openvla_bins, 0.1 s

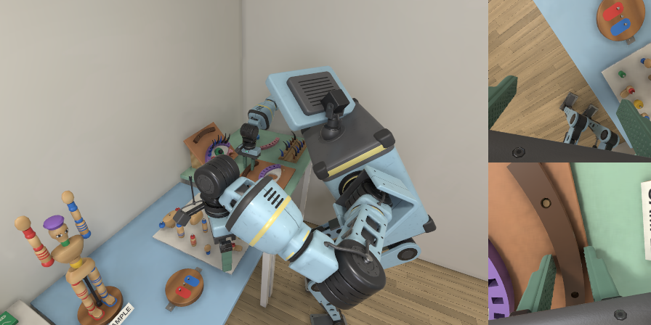R 26 24 1332, 0 85 52, -88 -25 41, 32. L -56 204 612, -1 85 52, -28 -50 82, 110. Base. Camera 1492, -1 -85 -53

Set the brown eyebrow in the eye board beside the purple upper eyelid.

128 128 128 128 128 128 75 128 128 128 128 128 128 255 128 128 128
